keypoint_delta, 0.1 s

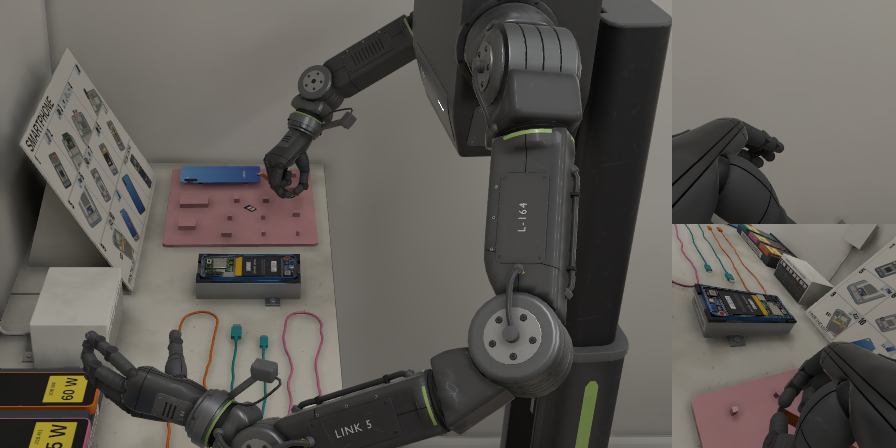R -51 907 1756, 10 98 -19, -77 -5 -64, 1, tips 14 28 91, 15 47 92, 5 36 58, -8 34 51, -18 34 47. L -204 721 1040, -43 -17 89, 86 23 46, 81, tips 13 10 103, 18 -89 104, 3 -89 105, -11 -90 102, -24 -88 86. Base. Camera 971, 1 48 88, 100 -3 0

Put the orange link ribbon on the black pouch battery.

R496500460502499504513500506t501503498i500498498m500500500r500500500l500500500 B500500500
